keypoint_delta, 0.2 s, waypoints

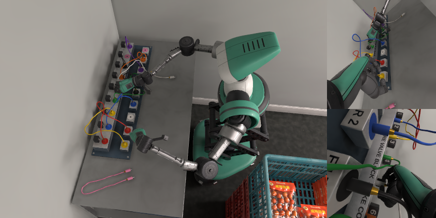R -322 1334 980, -73 45 52, -61 -6 -79, 0, tips 15 36 106, 18 59 108, 7 45 63, -10 44 56, -23 42 50. L -142 1239 552, -11 99 -3, 31 1 -95, 11, tips 18 -28 106, 17 -66 108, 6 -44 74, -10 -40 66, -21 -39 60. Base. Camera 1412, -2 86 52, 100 2 0

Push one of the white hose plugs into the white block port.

R500500498498499497503500504t504513492i503486491m500499505r500499502l501498503 L500501500501499495499499504t500500500i500501500m500500500r500500500l501500500 B500500500
